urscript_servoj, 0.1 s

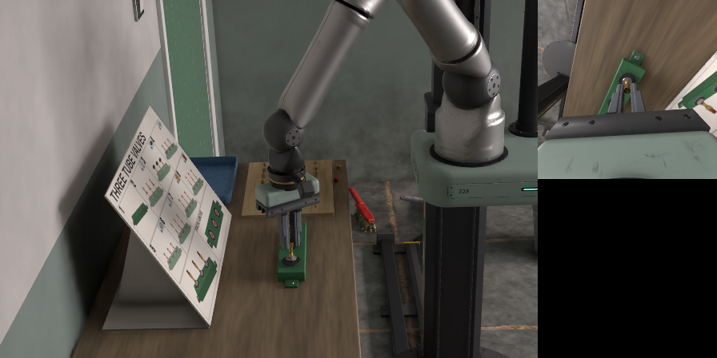R joints 41 34 -12 111 11 36 -92, 340 -376 71, 0 0 -100, 51 -86 0, 11. Torso joints 520. Base. Camera 1824 -294 893, -90 -7 -42, -5 100 -6
servoj([0.7223, 0.5983, -0.2150, 1.9353, 0.1979, 0.6294, -1.6002])
rq_move(230)
set_torso([0.520])
set_base([0.000, 0.000, 0.0000])

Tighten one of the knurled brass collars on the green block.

servoj([0.7339, 0.5951, -0.2009, 1.9397, 0.1887, 0.6212, -1.6430])
rq_move(255)
